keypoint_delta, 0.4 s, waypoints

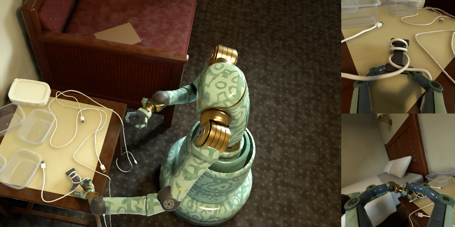R -19 1213 658, -63 -15 -76, -77 22 60, 30, tips 0 -20 85, 0 20 85. L -209 1434 504, -55 53 65, 76 -1 65, 32, tips 0 20 96, 0 -23 96. Camera 1447, 9 86 50, 99 -10 0

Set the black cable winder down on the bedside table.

R500500500503499497496501503i500501500 L499502500489500490512500510t500484495i500524492
